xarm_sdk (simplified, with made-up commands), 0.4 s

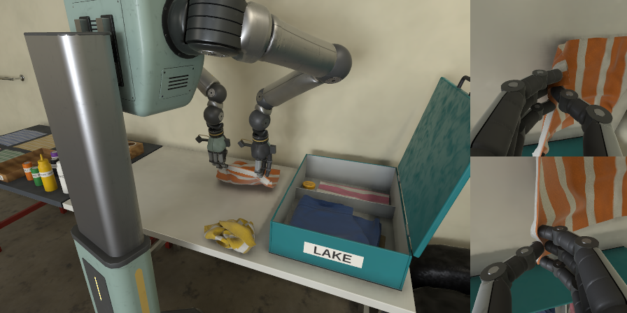R 484 -89 125, 19 5 -98, 95 24 19, 0, tips 0 -15 144, 23 -3 145, 0 2 148, -23 -6 144. L 438 88 124, 19 4 -98, 95 23 20, 0, tips 0 12 145, 23 7 144, 0 -6 149, -23 5 144. Base. Camera -384 -642 648, 72 57 -41, 62 -79 -1
right.set_servo_cartesian([484.1, -89.2, 124.7, 168.8, 0.0, 104.1])
right.set_gripper_position(0)
right.move_thumb(0.0, -14.7, 143.6)
right.move_index(23.0, -3.5, 144.8)
right.move_middle(0.0, 2.4, 147.6)
right.move_ring(-23.0, -6.2, 143.9)
left.set_servo_cartesian([437.9, 87.9, 123.9, 168.8, 0.1, 103.6])
left.set_gripper_position(0)
left.move_thumb(0.0, 11.8, 144.9)
left.move_index(23.0, 6.8, 143.6)
left.move_middle(0.0, -5.7, 148.8)
left.move_ring(-23.0, 4.6, 144.3)
base.move(0.0, 0.0, 0.0)

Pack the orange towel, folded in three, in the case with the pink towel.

right.set_servo_cartesian([440.0, -100.6, 82.9, 174.4, 0.2, 104.4])
right.move_thumb(0.0, -6.8, 140.6)
right.move_index(23.0, -5.7, 143.6)
right.move_middle(0.0, -6.6, 143.5)
right.move_ring(-23.0, -5.5, 143.9)
left.set_servo_cartesian([393.3, 77.7, 81.8, 174.2, 0.3, 103.7])
left.move_thumb(0.0, -0.8, 139.8)
left.move_index(23.0, 6.9, 143.6)
left.move_middle(0.0, 6.5, 143.8)
left.move_ring(-23.0, 6.0, 143.6)
base.move(-0.1, 0.1, 0.0)
